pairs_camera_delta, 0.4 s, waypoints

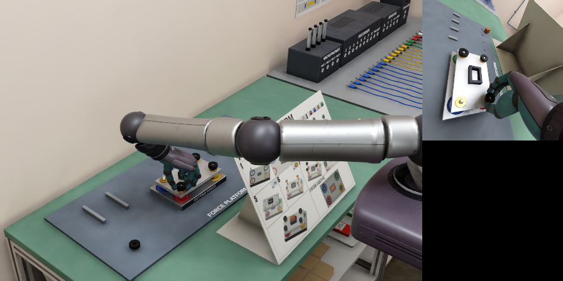R -80 119 1467, -1 85 53, 96 -15 25, 20, tips 15 28 124, 25 64 125, 6 63 125, -10 43 56, -22 42 51. Base. Camera 951, 1 -85 -53

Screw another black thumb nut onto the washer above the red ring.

position x=+0 y=-1 z=+0 rotation rx=-0.1 ry=+0.0 rz=+0.0 grip=+17 thumb thumb_x=+0 thumb_y=-9 thumb_z=+0 index index_x=+0 index_y=+9 index_z=+0 middle middle_x=+0 middle_y=+9 middle_z=+1 ring ring_x=+0 ring_y=-2 ring_z=+2 little little_x=+1 little_y=-2 little_z=+2 | base forward=+0 left=+0 turn_left=+0.0
